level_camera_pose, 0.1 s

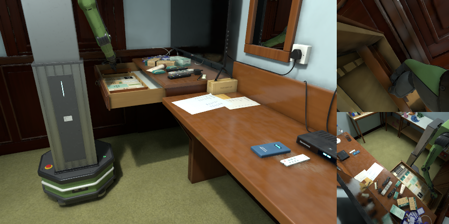R -473 490 2095, 27 88 38, -44 -24 87, 0, tips 15 40 124, 24 54 125, 6 53 125, -10 42 57. Base. Camera 1226, 0 39 92, 100 0 0
R382622774527588538456476587000t500500500i500500500m500500500r500500500 B500500500

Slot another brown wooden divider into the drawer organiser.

R382616774t502516493i498492497m499493496r500501499
